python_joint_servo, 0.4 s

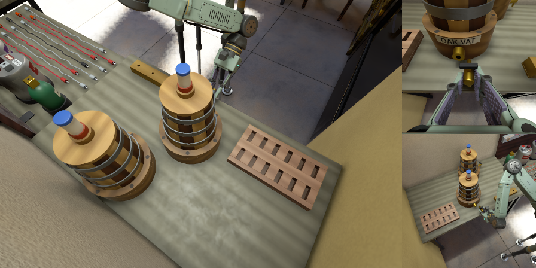R joints 2 113 -105 140 -112 103 147, 546 245 52, 73 -13 -67, -17 -98 1, 20. Torso joints 607. Base. Camera 1010 405 652, -41 -19 -89, -41 91 -1
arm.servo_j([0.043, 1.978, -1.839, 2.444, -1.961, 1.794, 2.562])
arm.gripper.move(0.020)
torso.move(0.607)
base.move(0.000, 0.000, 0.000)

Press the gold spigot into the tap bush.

arm.servo_j([-0.188, 1.938, -2.017, 2.369, -2.066, 1.953, 2.700])
arm.gripper.move(0.001)
